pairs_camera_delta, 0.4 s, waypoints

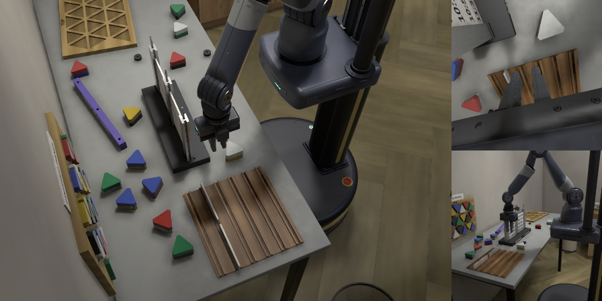R -21 -15 1262, 2 57 82, 92 -32 20, 19. Base. Camera 1167, -1 -57 -82

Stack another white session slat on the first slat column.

position x=-25 y=+142 z=-2 rotation rx=-0.4 ry=-0.3 rz=-0.4 | base forward=+0 left=+0 turn_left=+0.0
